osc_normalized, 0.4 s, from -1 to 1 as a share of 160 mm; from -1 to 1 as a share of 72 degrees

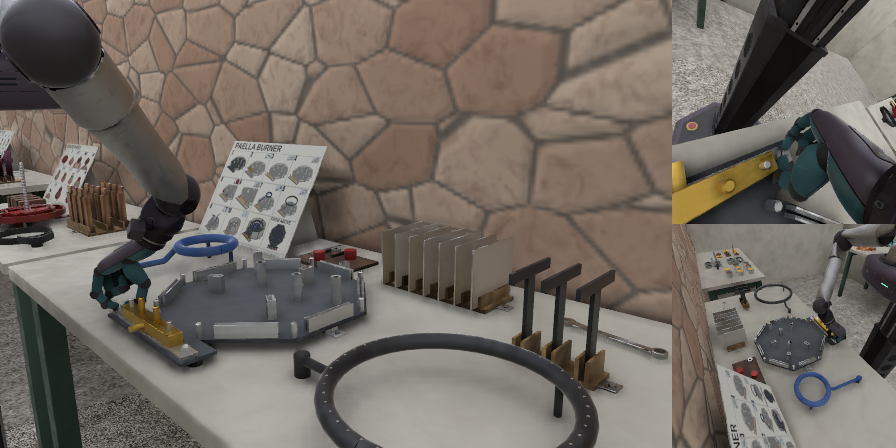R 184 -48 840, 0 0 -100, -86 52 0, 3, tips 17 33 106, 19 58 108, 7 45 62, -10 43 56, -22 42 51. Base. Camera 157 -1024 1189, 41 89 -22, 91 -42 -2

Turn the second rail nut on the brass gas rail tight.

[-0.012, -0.005, -0.003, 0.004, -0.001, 0.652, 0.76, 0.001, -0.025, -0.001, 0.003, 0.038, 0.001, 0.000, 0.000, 0.000, 0.001, 0.000, 0.007, 0.000, 0.000, 0.000, 0.000, 0.000, 0.000]
